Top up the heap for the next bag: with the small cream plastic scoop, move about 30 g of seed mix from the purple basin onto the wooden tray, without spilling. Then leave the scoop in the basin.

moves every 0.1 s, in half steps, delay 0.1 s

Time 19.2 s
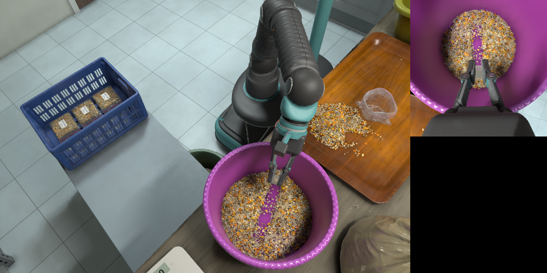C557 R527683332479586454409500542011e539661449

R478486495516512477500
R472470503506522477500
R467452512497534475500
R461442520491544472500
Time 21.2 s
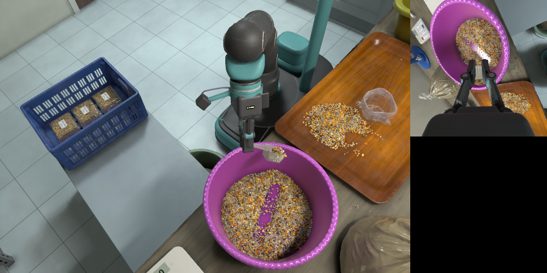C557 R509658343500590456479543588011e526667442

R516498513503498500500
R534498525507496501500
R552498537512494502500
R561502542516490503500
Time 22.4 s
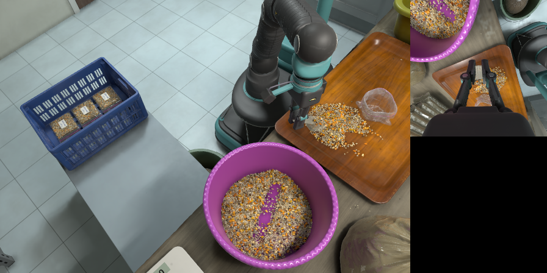C557 R546674369495600494465504594011e544655461

R552528540505506525500
R543512533496506530500
R537496527487506536500
R534488525482504542500
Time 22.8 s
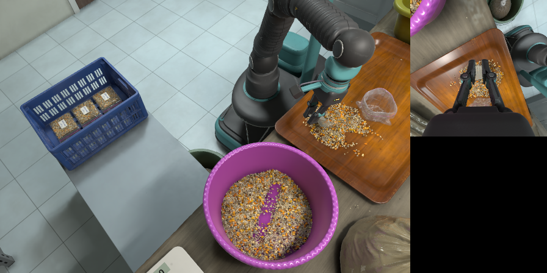C557 R557679377474597496469496595011e550652469

R535486521475500549500
R539486519471496554500
R549488519468488564500
R558492521468480572500
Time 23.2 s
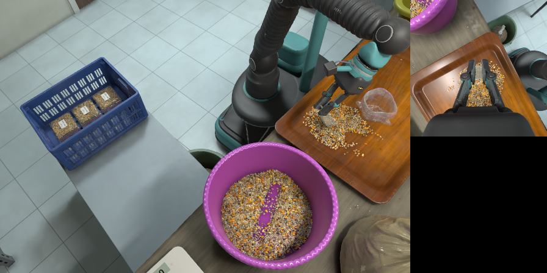C557 R565676381441578479469502595011e555650478

R564498523465472575500
R559500525466470573500
R551502526469470560500
R538506523473472545500
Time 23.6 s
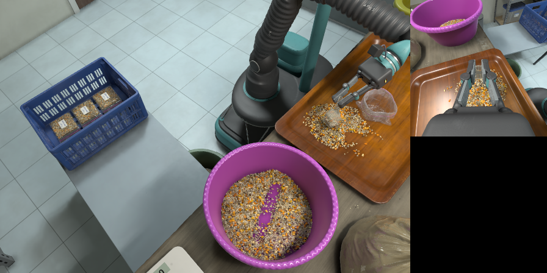C557 R579676386418529450448502586011e559649485

R521502522479478529500
R512498517484484520500
R507494511489490514500
R506490505493494512500
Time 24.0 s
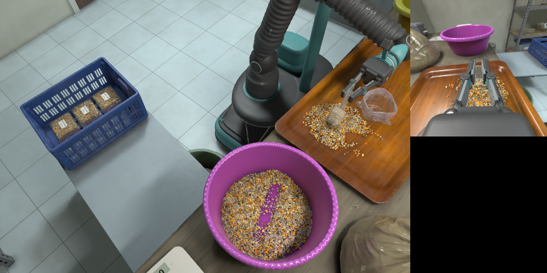C557 R583676391424504435435502576011e557648489

R506484499498500512500
R502478491505508507500
R488468477511516493500
R471460466515520476500
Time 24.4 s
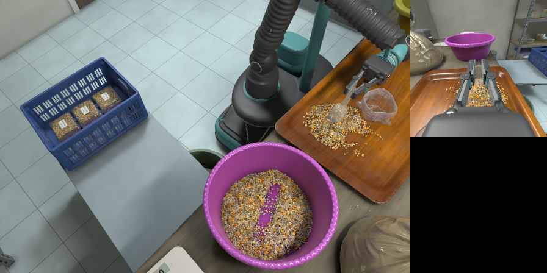C557 R584672389422500437437498578011e559649487

R448454456519524461500
R432450447523526449500
R416452439524522442500
R405456433522516438500
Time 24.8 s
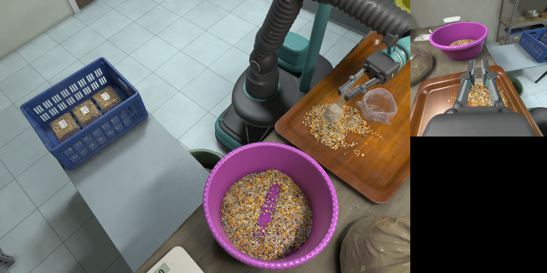C557 R572663379418534455453502588011e559650479

R396458428518506440500
R394460424511498445500
R397462421505488455500
R402470418501480464500
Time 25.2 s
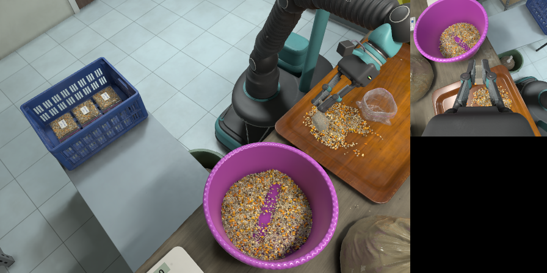C557 R550654363439571464458510590011e553654464

R409478416496474473500
R414486412493470484500
R420496412491470492500
R425508411490470497500
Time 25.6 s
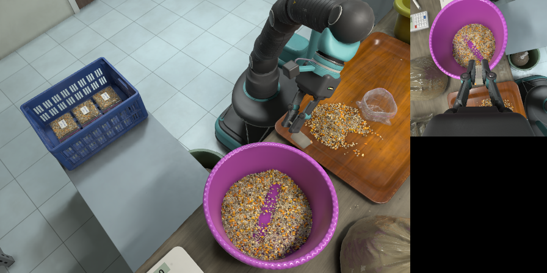C557 R531650345461579453444521580011e544661449

R430516412490470502500
R436522414490472510500
R442528419489476514500
R448530424490480515500
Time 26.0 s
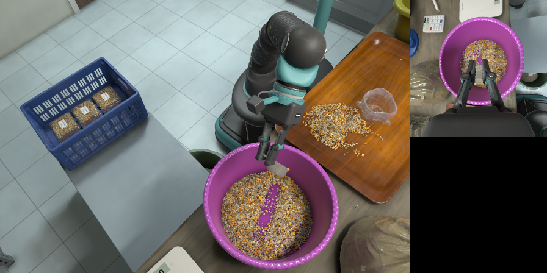C557 R516654327470575440428523565011e536669438

R456528433492482516500
R464526443493484518500
R476516460493488518500
R484514469496492512500
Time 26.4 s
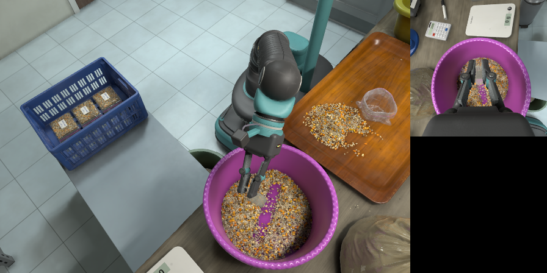C557 R507660314470568433418517554011e532674433

R494504485497496507500
hold
R502498501
hold
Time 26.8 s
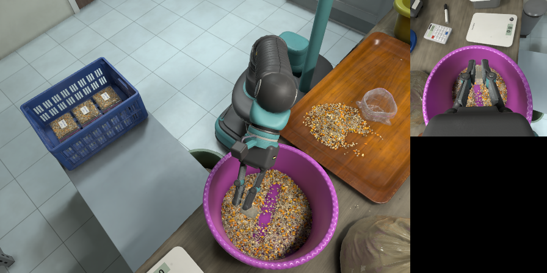C557 R505661311468565431416514552011e532674433

hold
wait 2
R498514490501502508500
R495532478502502517500
R490552471500504518500
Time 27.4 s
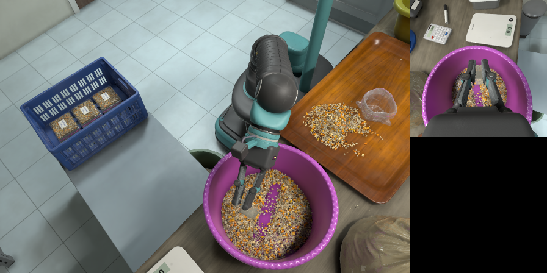C557 R505663309465564431416510553011e533674433

R484562472499508517500
R486562479496506515500
R493560487494504511500
R505542509494500508500
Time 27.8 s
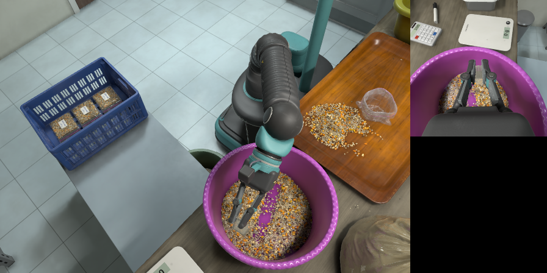C557 R502676304455558432417501556011e535671436

R523532529496496505500
R543512555497492503500
R558504575500490500500
R565502589504488498500
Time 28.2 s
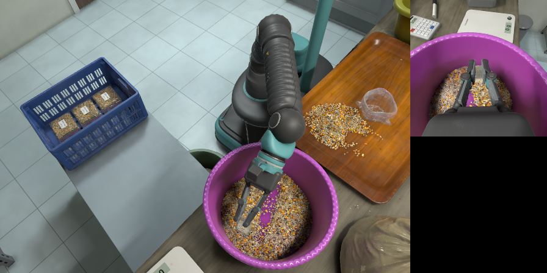C557 R508682312455554429415500553011e538659452

R561502590507488495500
R557500588508486494500
R551500580509486492500
R542500562511486496500
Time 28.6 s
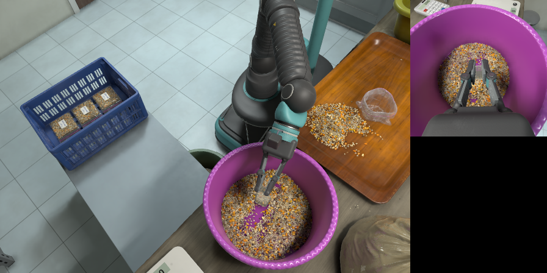C557 R521682330464557426410501544011e541651472

R530502540513486500500
R516502515517488498500
R505500497522492495500
R497502485529494493500
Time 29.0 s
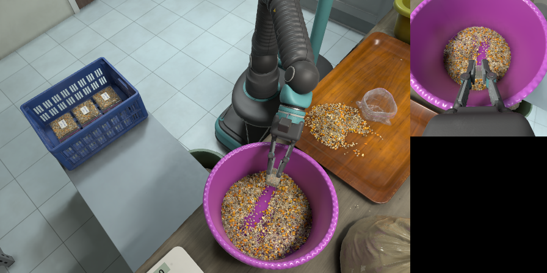C557 R527682338472565430407498536011e541650473

R492504481532496490500
R492508478535496485500
R490508477537498483500
R489506478532500482500
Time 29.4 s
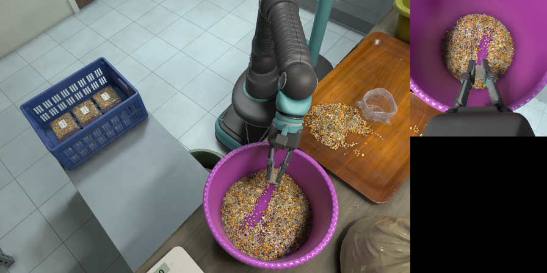C557 R526683333481583447405498532011e539657455

R487500484525504482500
R479486494516512480500
R473470501509522479500
R463450511499536476500
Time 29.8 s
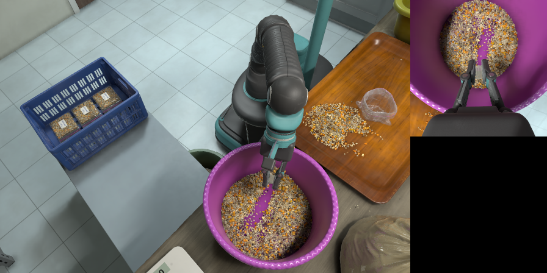C557 R522681331491592462408506538011e534668439

R459440518491548472500
R455430530487560469500
R455432536488564467500
R460438540489564466500
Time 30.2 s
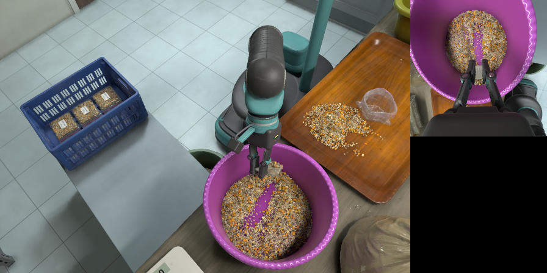C557 R513668336496591459432528568011e528670438

R468452539492558465500
R477466535496548471500
R484480526499534479500
R493490512500518487500
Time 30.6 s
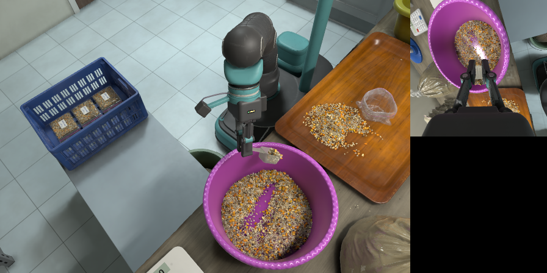C557 R507659343500590455471543586011e525666443

R497498503501506496500
hold
hold
hold
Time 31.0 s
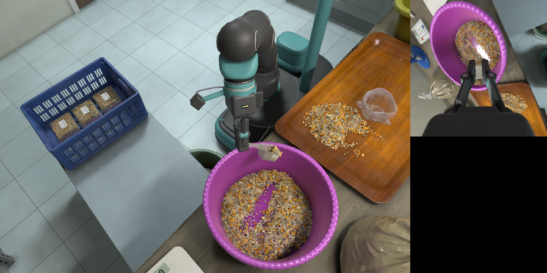C557 R507658344501590456477543587011e524667443

hold
hold
R518498512504498501500
R537498525507496501500
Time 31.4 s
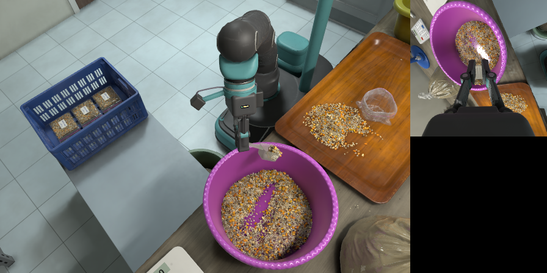C557 R507658344501590456477543587011e525666443

R555498537512494502500
R564500545515492504500
R576510549519492505500
R582520551523492503500
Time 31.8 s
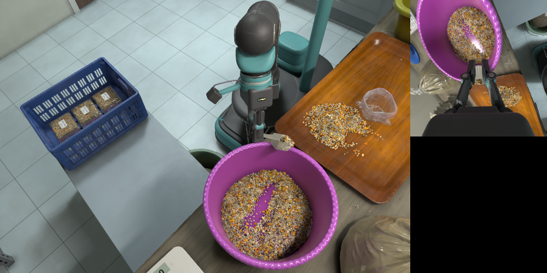C557 R519658352501593465472534590011e532660451

R585534554527492504500
R585546554530494504500
R584556555529496506500
R581560553529498508500
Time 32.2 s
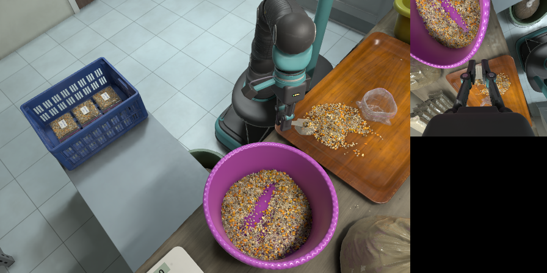C557 R538667364498599484467515593011e540656459

R572552551523502513500
R564544545516506518500
R554526541505508525500
R545512534498508532500
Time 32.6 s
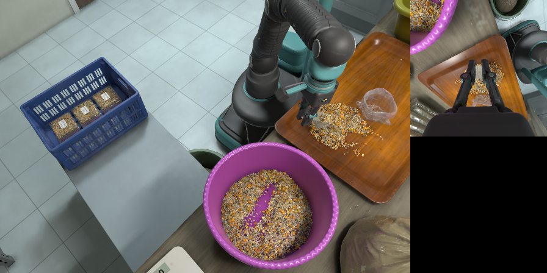C557 R553677374486599498468497595011e547653465

R537498527491508536500
R534490522484508541500
R536484519478504549500
R540484517475498557500
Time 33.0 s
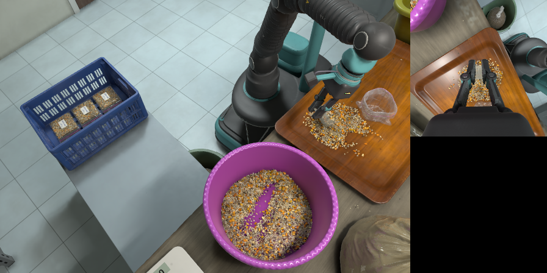C557 R561677380458590492475497597011e553651472

R551490516473490565500
R559494517473484574500
R565496519473480578500
R563500520472476575500
